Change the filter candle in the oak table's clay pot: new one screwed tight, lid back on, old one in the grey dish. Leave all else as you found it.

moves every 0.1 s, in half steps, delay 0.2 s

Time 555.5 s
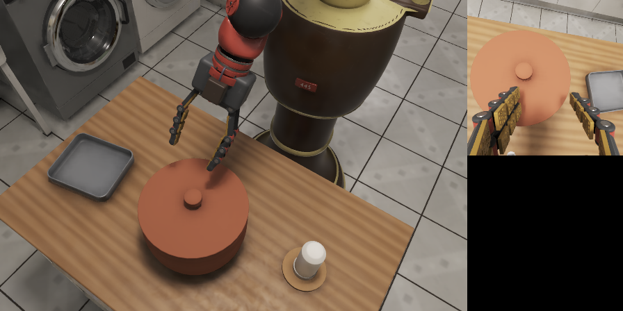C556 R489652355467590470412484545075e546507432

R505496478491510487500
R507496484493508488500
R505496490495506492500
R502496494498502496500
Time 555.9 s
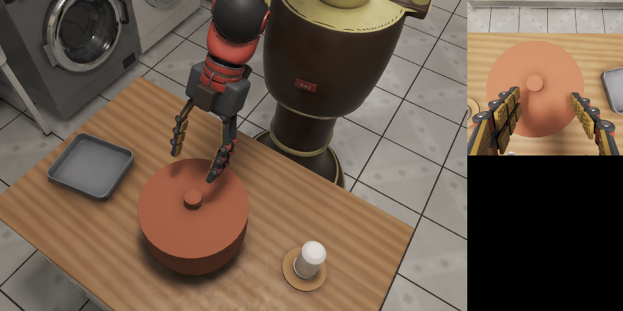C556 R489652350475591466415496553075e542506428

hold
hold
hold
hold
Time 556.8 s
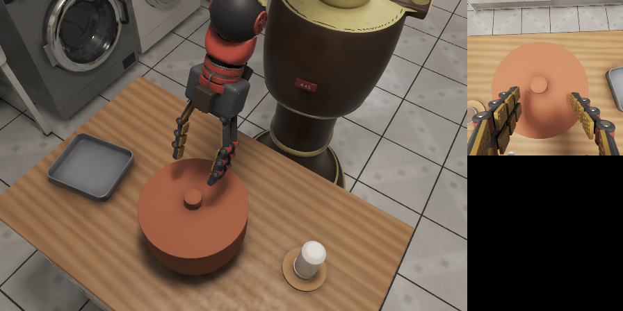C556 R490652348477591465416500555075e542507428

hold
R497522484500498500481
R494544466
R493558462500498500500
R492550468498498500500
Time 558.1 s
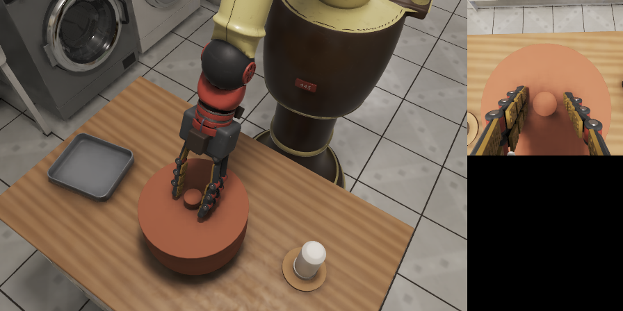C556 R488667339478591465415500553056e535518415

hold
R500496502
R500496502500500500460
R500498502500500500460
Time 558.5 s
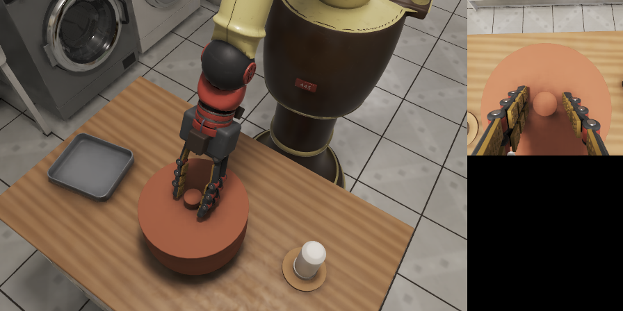C556 R488668339478591465415500553050e535518415

R498498502500500500465
hold
hold
hold
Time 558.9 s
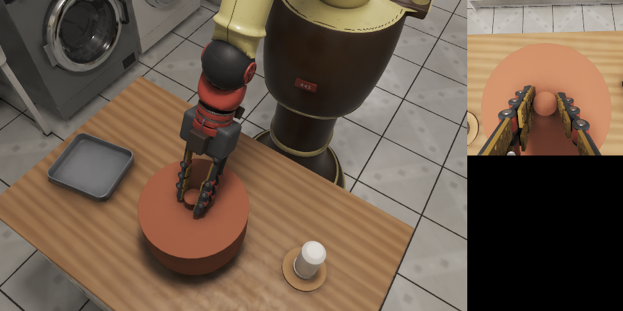C556 R488667339478591465415500553035e535518415

hold
R498468506
R497442516
R493434549498506500500
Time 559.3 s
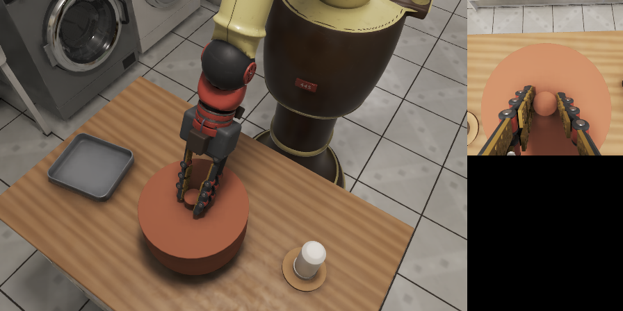C556 R488667339478591465415500553034e535518415

R492450589498510500500
R489474611498512500500
R485486613500514500500
R483496611502516500500
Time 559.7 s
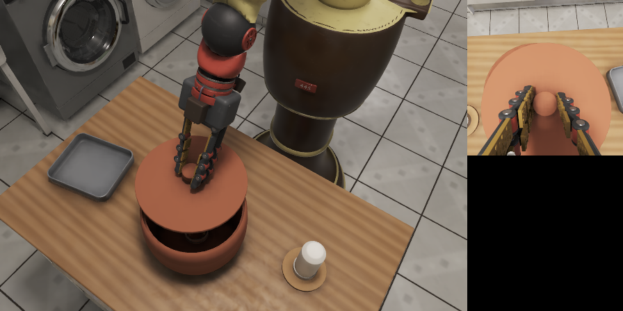C556 R486658351476591465418500557034e538510424

R483498609502516500500
R483496611502516500500
R484494615500518500500
R486500617500520500500
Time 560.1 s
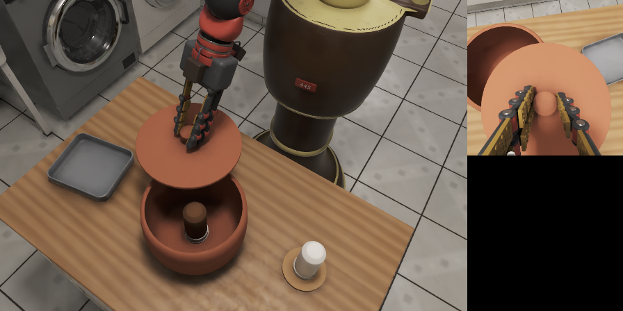C556 R483658373472591468425500566034e538505435

R485510613500518500500
R486542591500516500500
R488572563500512500500
R494596534
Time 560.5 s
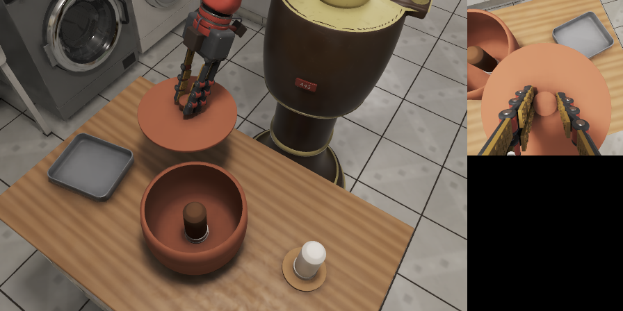C556 R481659393469591472433500574034e536502444

R499602512502502500500
R502600504
R504592502
R504572504
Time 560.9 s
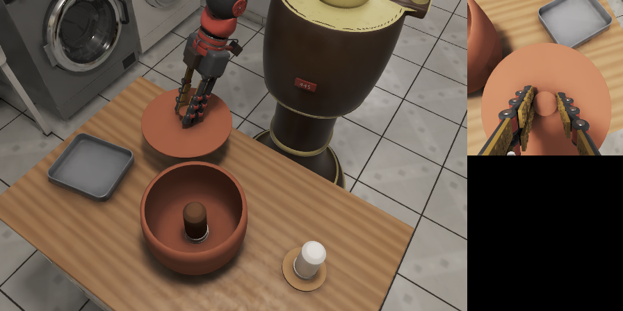C556 R479681402468591474437500578034e522514437

R506550504
R504522502
R504504502
hold
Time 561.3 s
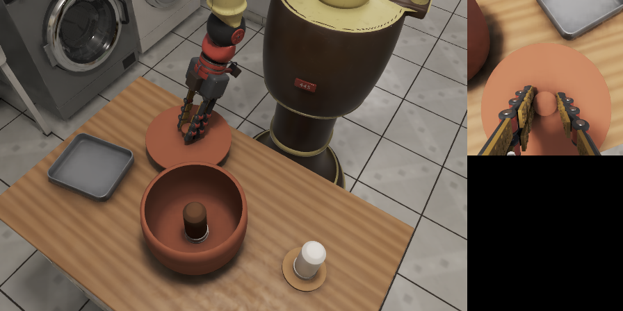C556 R479696402468591474437500578034e511528428

hold
hold
R502494500
R502492498
R504492498
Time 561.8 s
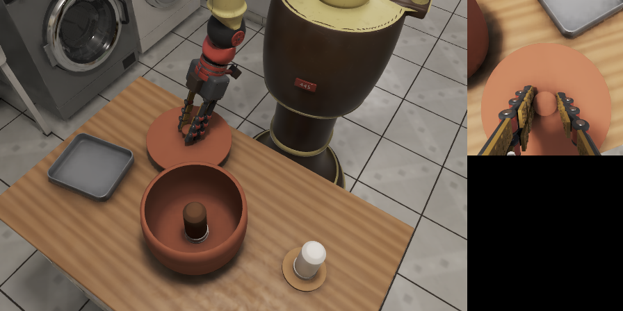C556 R479696402468591474437500578034e511530428

hold
hold
hold
R502506502
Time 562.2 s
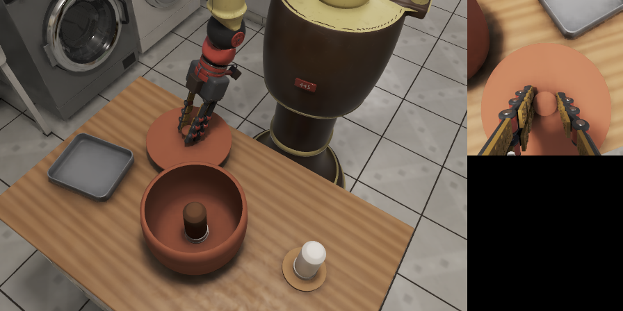C556 R479696401468591474437500578034e511530427

R502520502
R502528502
R502526502500500500521
R502514502
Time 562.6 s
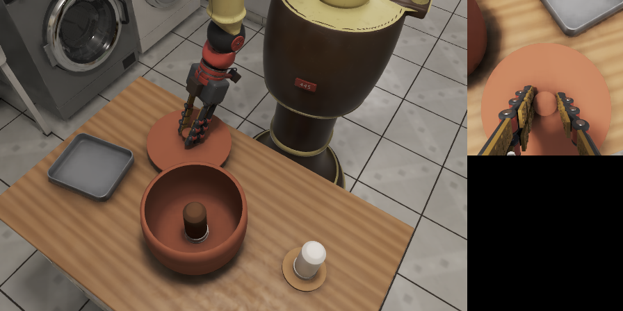C556 R479700401468591474437500578034e509532426

hold
hold
hold
hold
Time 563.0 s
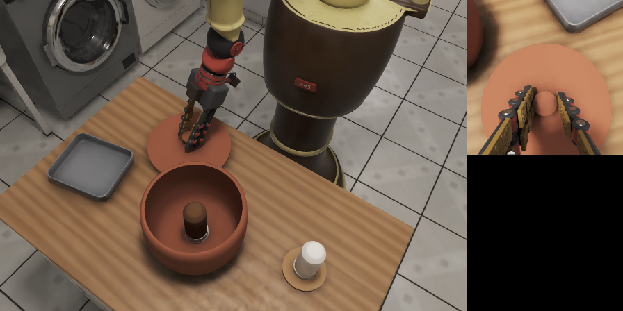C556 R479703401468591473437500578036e507536425

hold
hold
hold
hold
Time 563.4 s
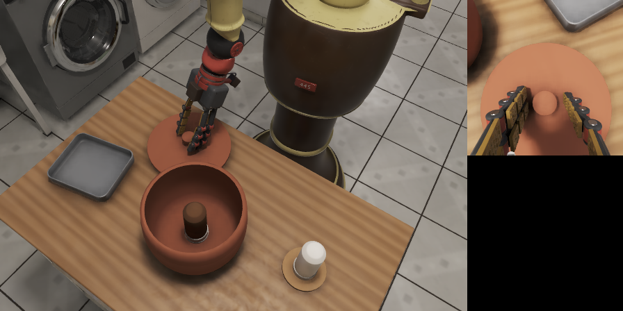C556 R479703401468591474437500578055e507536425

R504474502507500491520
R504448500513500483500
R501420492516504477500
R507408485520508473500
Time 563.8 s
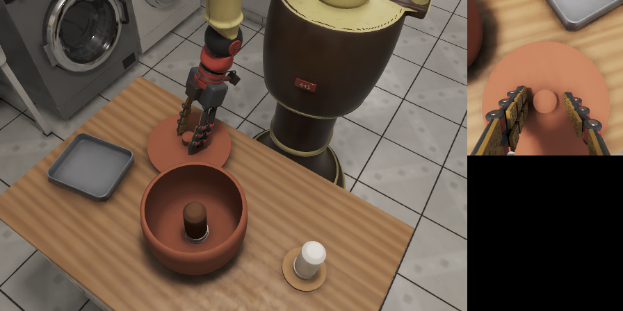C556 R479700401471593476437500578056e508534425

R508398465516518473500
R509402449511526477500
R508412435507532484500
R509422423503536488500
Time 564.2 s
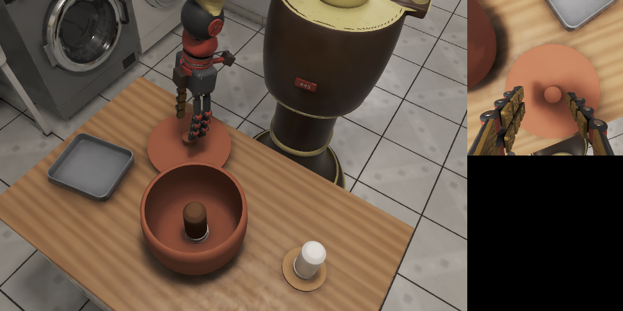C556 R480685398486598488442502582064e519519431

R510436413501538490500
R512446407499538492500
R513460401501538492500
R513468397501538492500
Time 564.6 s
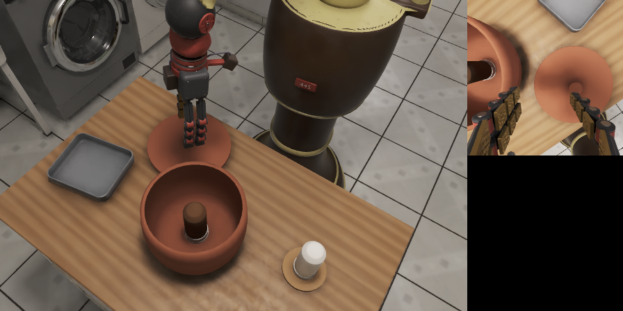C556 R482669383493600494465504593076e527513430

R513476393502538494500
R513480395502538494500
R513484401504536496500
R512484407502534496500
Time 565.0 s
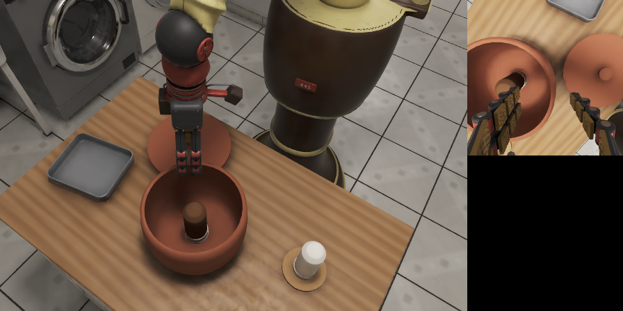C556 R485662358497600497495502600076e531516421

R509486427502528498500
R507488449500520498500
R504492476
hold
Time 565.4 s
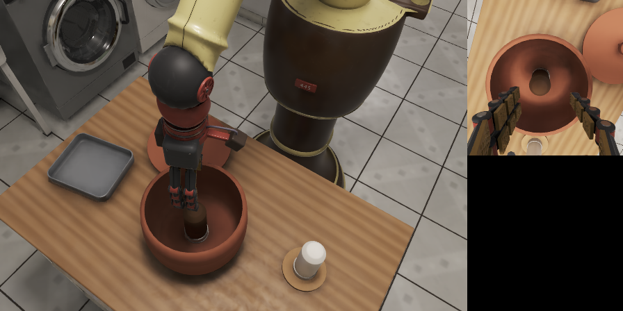C556 R487660340499600501518499598076e531524411

R500496504
hold
hold
hold
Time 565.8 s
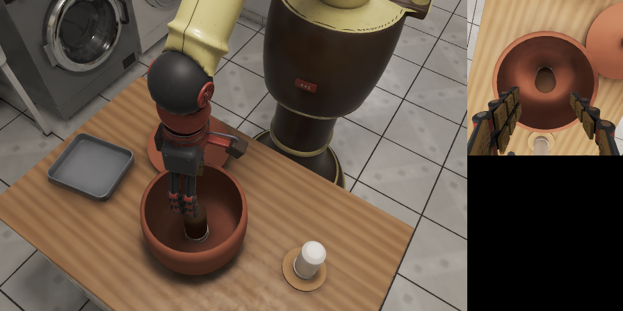C556 R488659338500600500521500598076e532525409

R500498502
R500498504
hold
hold
hold
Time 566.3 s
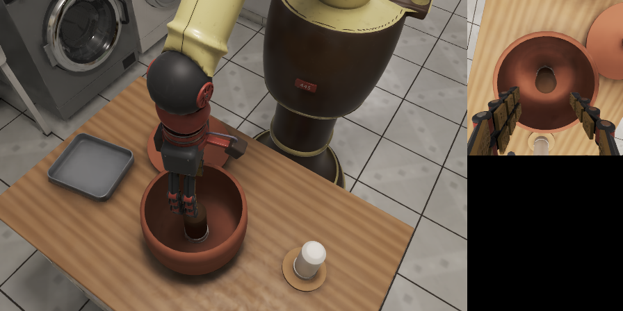C556 R487659338500600500520500598076e532525409

R500522502500510500491
R500550502500518500500
R500574504500526500500
R498578502500530500500
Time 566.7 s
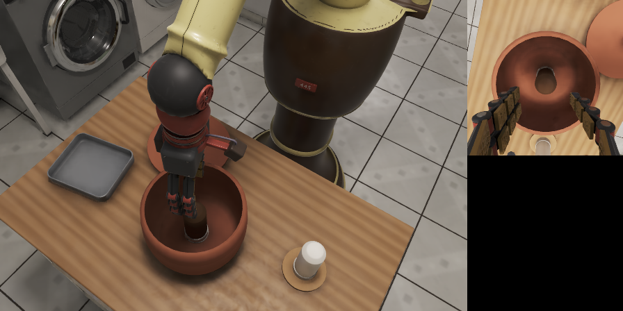C556 R487662338500600500525500597076e531526409

R500574504500532500500
R502564504498530500500
R502556504498530502500
R500552504498530502500
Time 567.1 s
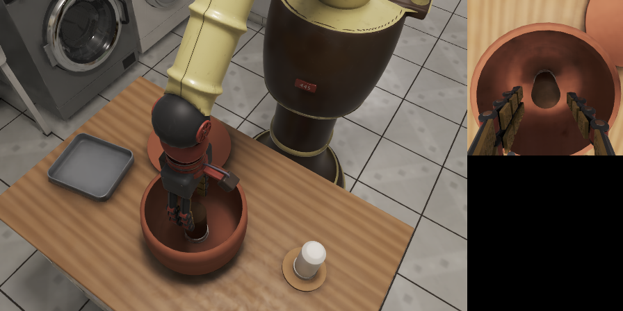C556 R487679338501600501545499589067e527535403

R502544502500524500500
R500528502500516500500
R500512502498508502500
hold
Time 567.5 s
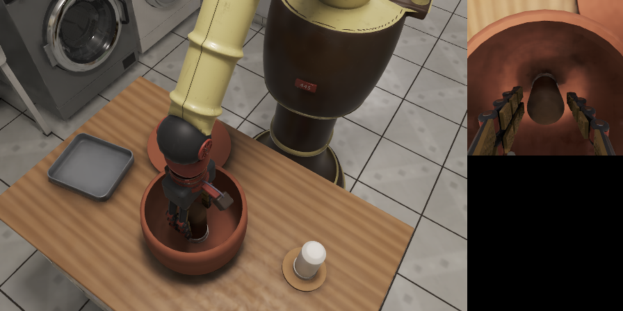C556 R487690338501600501561499579067e525542399

hold
R502496502500500500460
R502498502500500500460
R500498502500500500460
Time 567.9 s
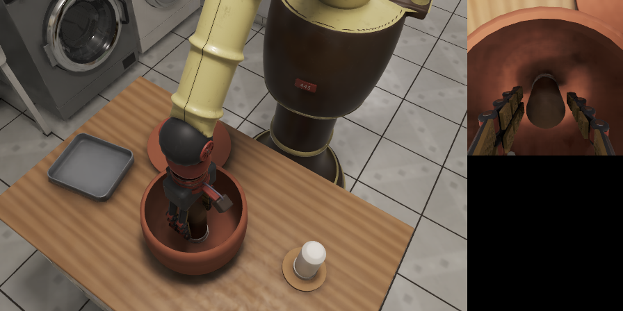C556 R487691339500600500563500578067e525543399

hold
R500496502500500500460
R502496502500500500460
R500496500500500500460
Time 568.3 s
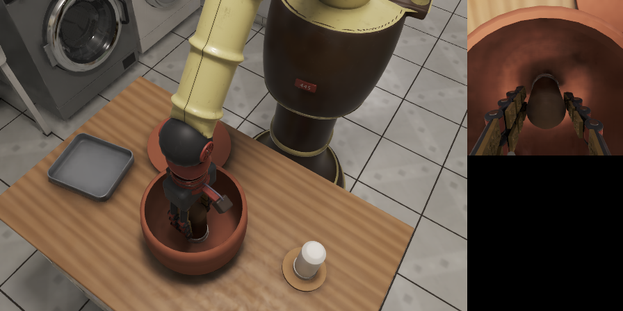C556 R487691338500600500563500578053e525543398

R500496500500500500490
R500496500500500500490
R500496500500500500490
hold
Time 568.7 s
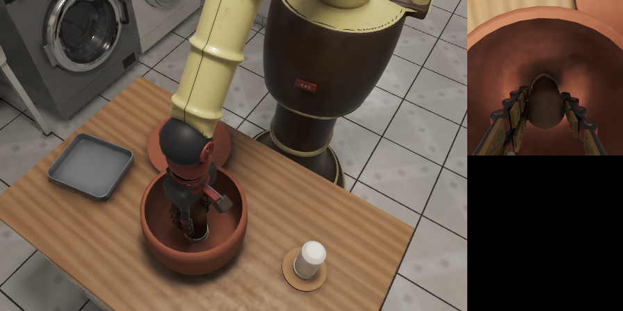C556 R487691339500600500563500578048e525543398

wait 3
R500496500500456500500
R500496500500414498500
R500496500500392498500
R500496500500390498500
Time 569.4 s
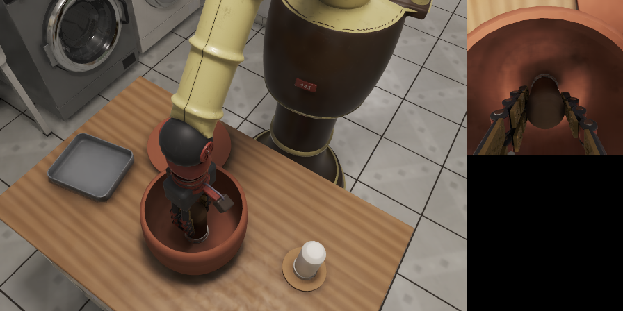C556 R487691339500600500555500584048e525543398

R500496502500390498500
R500496502500392498500
R500496502500394498500
R500496502500394498500
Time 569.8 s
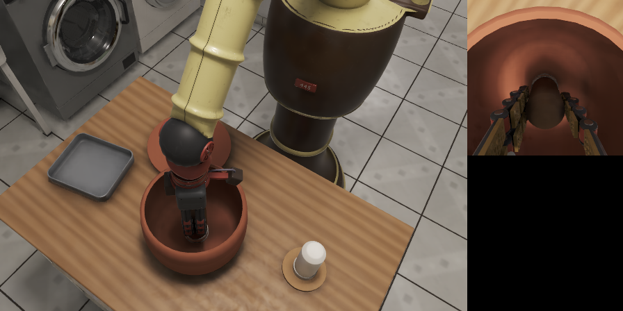C556 R487691339500600500481500598048e525543398

R500496502500394498500
R500496502500392498500
R500496504500392498500
R500496504500394498500
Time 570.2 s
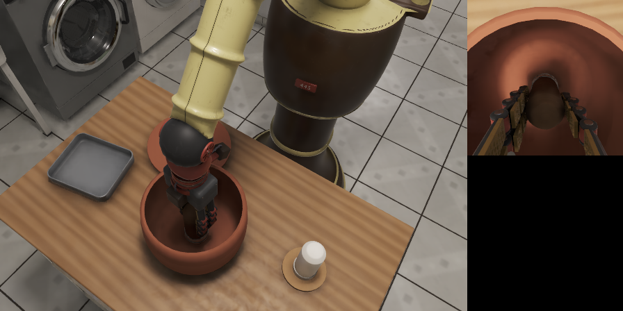C556 R487691338499600500418499557048e525543399

R500496504500394498500
R498496504500394498500
R498496504500394496500
R498494504500394496500
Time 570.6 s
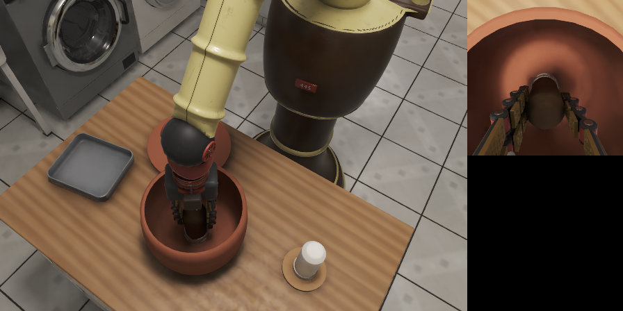C556 R488691338499600500402499483048e525543399

R498494504502392498500
R498494502502392498500
R498492502502394500500
R496492502502394500500
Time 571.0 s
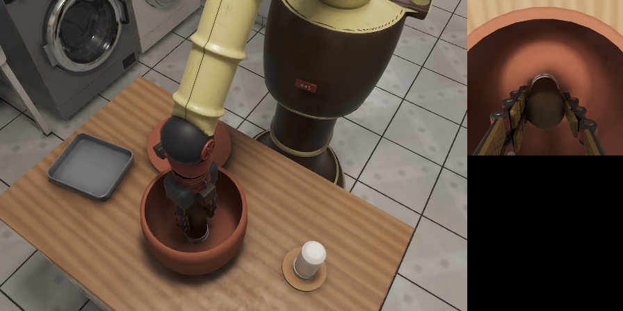C556 R488691338500600499442499419048e525543399

R496490502502394500500
R496490502502394500500
R496490502502392500500
R496488502500400502500
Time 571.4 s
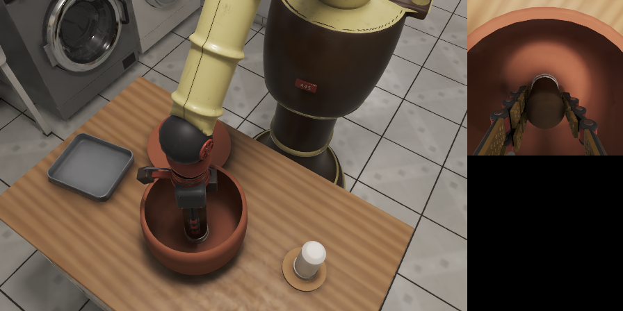C556 R488690339500600499515499401048e525543399

R498488500500436502500
hold
R498490500500496502500
hold
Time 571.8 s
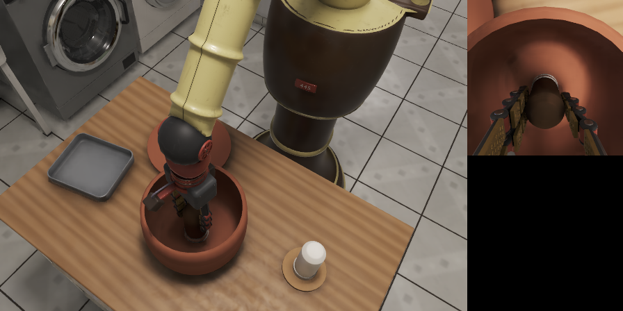C556 R488690339501600500572499431048e525543399

R498490500500500502514
hold
hold
hold
hold
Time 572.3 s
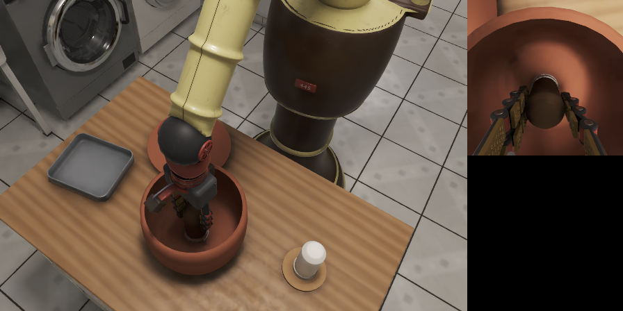C556 R488690339501600500574499432048e525543399

R502498504
R500498502500508500500
R500498502500546500500
R500498504500588500500
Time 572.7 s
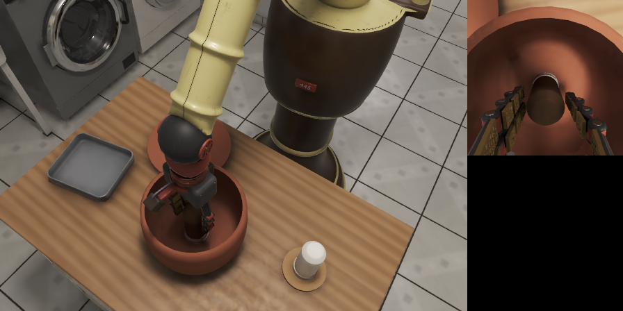C556 R487689338500600500574500432062e525542399

R502498504500612500500
R502498502500616502500
R500498502500614502500
R500496502500614500500
